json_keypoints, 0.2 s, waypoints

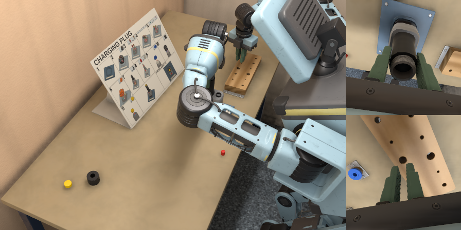R 479 -296 88, -1 -1 -100, -98 19 1, 11. L 486 -11 169, 1 0 -100, 11 -99 0, 38. Base. Camera 42 988 1091, 36 -60 -71, -86 -52 0
{"right": {"points": [480.2, -294.7, 207.9, 494.5, -298.5, 87.8, 463.8, -292.6, 88.0]}, "left": {"points": [485.1, -11.4, 288.5, 489.1, -40.1, 168.4, 482.5, 18.0, 168.6]}, "base": [0.0, 0.0, 0.000]}

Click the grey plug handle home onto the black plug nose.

{"right": {"points": [480.1, -294.8, 207.9, 494.4, -298.5, 87.8, 463.7, -292.6, 88.0]}, "left": {"points": [485.0, -11.4, 274.5, 486.9, -21.1, 154.5, 484.6, -1.0, 154.5]}}
